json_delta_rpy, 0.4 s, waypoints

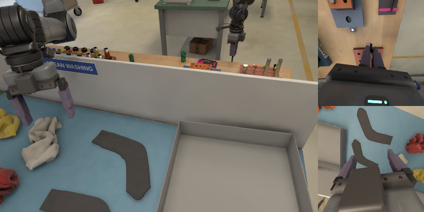R 598 -221 386, 24 0 -97, 0 -100 0, 94. L 22 528 127, -1 2 -100, -75 66 2, 11. Base. Camera 1017 15 727, -75 6 -66, 16 98 -9

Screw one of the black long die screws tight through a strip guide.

{"right": {"position": {"x": -0.1, "y": -0.3, "z": -0.2}}, "left": {"position": {"x": -3.9, "y": -108.2, "z": 8.6}, "rotation": {"roll": -0.1, "pitch": -0.4, "yaw": 23.0}, "grip": 0.00}, "base": {"forward": 0.1, "left": 0.1, "turn_left": 0.0}}
